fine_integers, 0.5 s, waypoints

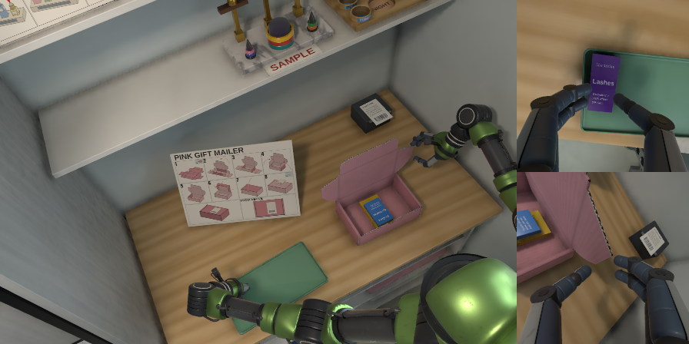R 638 -209 169, 60 31 -74, 77 -45 44, 32, tips 0 -25 145, 12 24 147, -12 24 146. L 510 556 61, 16 1 -99, 7 -100 1, 32, tips 0 23 145, 12 -24 146, -12 -29 146. Base. Camera 14 487 1411, 55 -13 -83, -42 -90 -14
63782,-20877,16886,23623,15914,10987,3180,0,-2487,14507,1151,2386,14675,-1151,2420,14633,51047,55634,6100,-31287,-1181,-2528,3243,0,2339,14467,1151,-2377,14592,-1152,-2851,14588,0,0,0

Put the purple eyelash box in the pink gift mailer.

63769,-20886,16871,23630,15913,10994,3208,0,-2511,14513,1151,2393,14605,-1152,2348,14603,50938,54625,5329,-31287,-1180,-2525,3615,0,2733,14534,1152,-2536,14689,-1152,-2551,14688,1,-6,-7
